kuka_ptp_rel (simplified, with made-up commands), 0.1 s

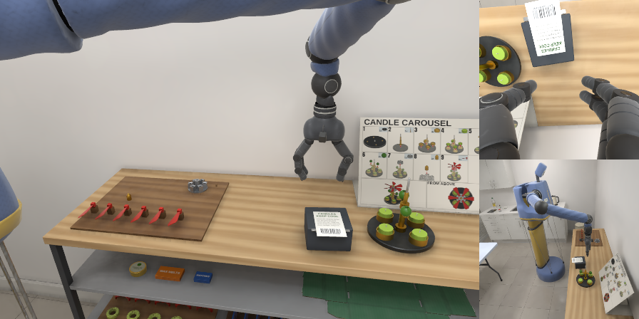R joints 99 51 -120 86 -67 6 27, 815 -488 172, 1 -1 -100, -15 99 -1, 82, tips 0 -53 177, 15 51 178, -15 51 178. Torso joints 899. Base. Camera -92 -703 638, 80 43 -41, 45 -89 -5

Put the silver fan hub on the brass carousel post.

PTP_REL {A1 -0.68, A2 -1.60, A3 0.43, A4 0.84, A5 0.29, A6 -0.77, A7 1.56}
GRIP(82.4)
SET_torso({t1 3.0})
